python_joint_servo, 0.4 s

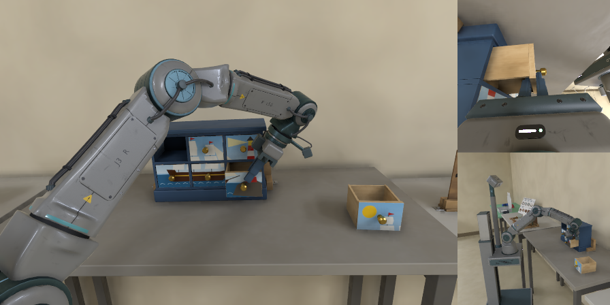R joints 13 46 -23 65 40 100 -145, 602 -146 110, -15 56 -81, -95 -30 -3, 9. Torso joints 430. Base. Camera -103 -377 416, 88 36 -30, 36 -93 -5
arm.servo_j([0.234, 0.810, -0.397, 1.134, 0.690, 1.742, -2.530])
arm.gripper.move(0.009)
torso.move(0.430)
base.move(0.000, 0.000, 0.000)

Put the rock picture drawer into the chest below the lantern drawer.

arm.servo_j([0.238, 0.831, -0.382, 1.096, 0.714, 1.730, -2.512])
arm.gripper.move(0.000)
